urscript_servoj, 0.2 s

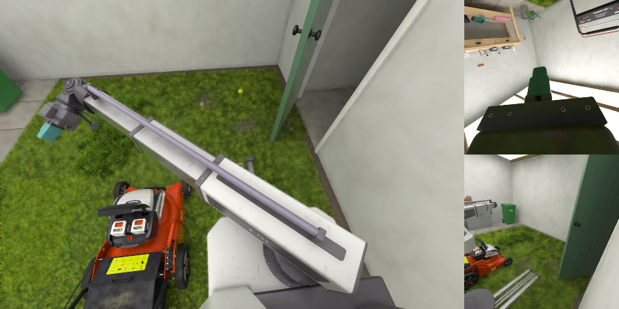R joints -49 214 214 70 -96 88, 454 723 1063, -77 54 -34, -58 -82 0, 0. Torso joints 656. Base. Camera 24 163 1523, 54 -6 -84, -11 -99 0
servoj([-0.8529, 0.214, 0.214, 1.2219, -1.6687, 1.5341])
rq_move(255)
set_torso([0.656])
set_base([0.000, 0.000, 0.0000])

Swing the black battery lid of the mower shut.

servoj([-0.8530, 0.214, 0.214, 1.2208, -1.6684, 1.5339])
rq_move(254)
set_torso([0.628])
